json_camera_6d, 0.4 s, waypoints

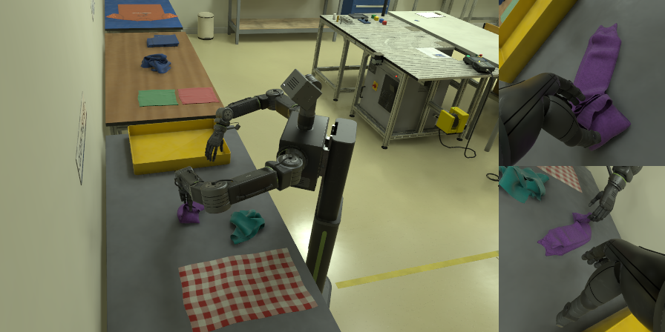R -158 -55 2029, -6 83 56, -40 49 -77, 81, tips 12 -10 103, 18 88 105, 3 90 105, -11 90 102, -24 88 86. L -255 170 1792, 0 93 36, 15 36 -92, 52, tips 12 -7 105, 17 -71 105, 3 -72 106, -11 -72 102, -22 -73 92. Base. Camera 1236, 6 -83 -56
{"right": {"position": [-0.158, -0.055, 2.029], "rotation": [0.915, 0.268, -0.303, -0.400, 0.491, -0.774], "gripper": 0.081, "thumb": [0.012, -0.010, 0.103], "index": [0.018, 0.088, 0.105], "middle": [0.003, 0.090, 0.105], "ring": [-0.011, 0.090, 0.102], "little": [-0.024, 0.088, 0.086]}, "left": {"position": [-0.255, 0.170, 1.792], "rotation": [0.989, -0.056, 0.138, 0.149, 0.358, -0.922], "gripper": 0.052, "thumb": [0.012, -0.007, 0.105], "index": [0.017, -0.071, 0.105], "middle": [0.003, -0.072, 0.106], "ring": [-0.011, -0.072, 0.102], "little": [-0.022, -0.073, 0.092]}, "base": [0.000, 0.000, 0.000]}

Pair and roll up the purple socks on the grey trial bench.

{"right": {"position": [-0.159, -0.055, 2.029], "rotation": [0.915, 0.268, -0.303, -0.400, 0.493, -0.773], "gripper": 0.081, "thumb": [0.012, -0.010, 0.103], "index": [0.018, 0.089, 0.105], "middle": [0.003, 0.090, 0.105], "ring": [-0.011, 0.090, 0.103], "little": [-0.024, 0.088, 0.086]}, "left": {"position": [-0.248, 0.194, 1.756], "rotation": [0.998, 0.050, 0.028, -0.021, 0.770, -0.638], "gripper": 0.054, "thumb": [0.012, -0.006, 0.104], "index": [0.017, -0.072, 0.105], "middle": [0.003, -0.073, 0.105], "ring": [-0.011, -0.073, 0.102], "little": [-0.023, -0.075, 0.092]}, "base": [0.000, 0.000, 0.000]}
